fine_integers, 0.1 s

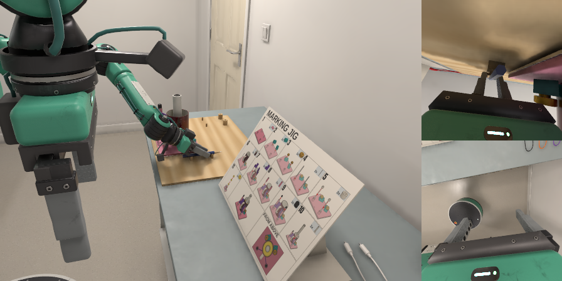R 425 -549 384, 0 0 -100, 0 -100 0, 110. L 745 146 31, 82 -1 -58, 1 100 0, 25. Base. Camera 476 -822 579, 26 86 -44, 96 -28 2
42473,-54901,38398,-31397,4,33,11000,74546,14581,3120,77,21840,-39,2456,0,0,0

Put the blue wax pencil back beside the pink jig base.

42449,-54904,38412,-31397,4,21,11000,74540,14587,6420,75,21829,-48,2456,10,4,0
